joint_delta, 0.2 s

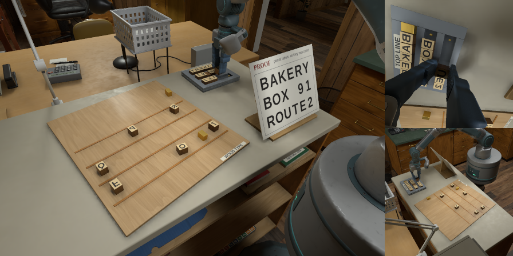R joints 21 53 75 1 52 -98, 658 -236 69, 0 1 -100, -97 24 0, 26. Torso joints 222. Base. Camera 140 489 514, 51 -55 -66, -72 -70 3

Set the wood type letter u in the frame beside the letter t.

R504511495492493485492 B500500500
